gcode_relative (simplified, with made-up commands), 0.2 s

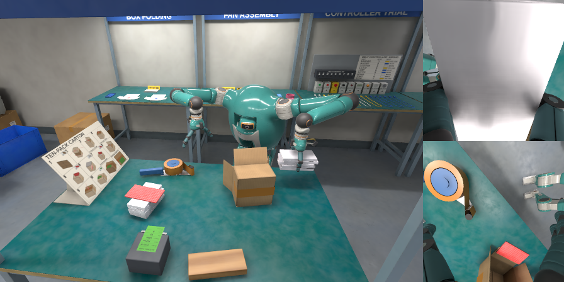R 505 -114 167, 0 0 -100, -98 18 0, 126, tips 0 -101 127, 12 100 130, -12 99 130. L 352 405 136, -1 0 -100, 87 50 -1, 82, tips 0 50 146, 12 -49 147, -12 -49 147. Base. Camera 1373 611 765, -72 -52 -46, -58 81 -1

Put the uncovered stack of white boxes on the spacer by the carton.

T2 G91 G1 X-9.5 Y-19.4 Z36.1 A0.2 B0.2 C1.0 S66.6
